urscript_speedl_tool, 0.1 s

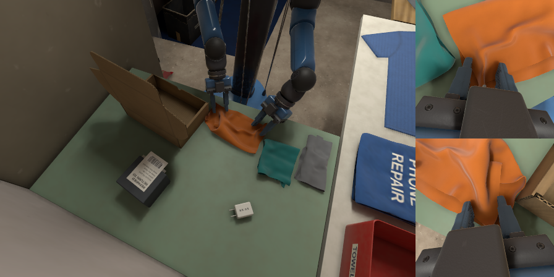R 33 680 498, 9 82 -56, -99 0 -16, 40. L 180 680 405, -49 82 -30, -52 0 86, 40. Base. Camera 702, -2 88 47, 100 2 0

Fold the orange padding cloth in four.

speedl(in_tool([0.009, -0.002, -0.027, 0.00, 0.00, 0.00]), a=5) # right
rq_move(146) # right
speedl(in_tool([0.012, 0.007, -0.025, -0.05, 0.00, 0.08]), a=5) # left
rq_move(146) # left
set_base([0.000, 0.000, 0.00])
